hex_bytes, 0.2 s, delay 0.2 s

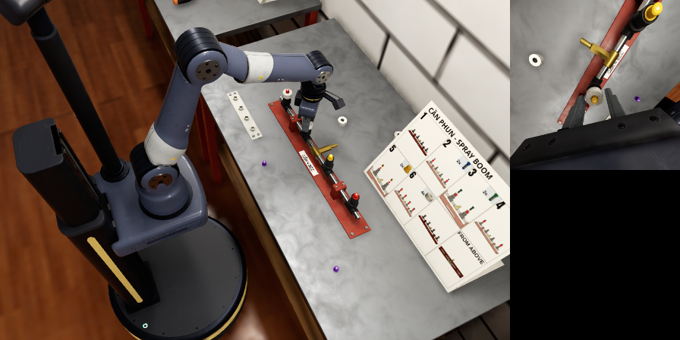R 160 1010 827, 0 100 0, -31 0 -95, 38. Base. Camera 1130, 0 84 54, 100 0 0

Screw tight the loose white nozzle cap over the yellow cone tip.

8078037FA800800800D7F800800800
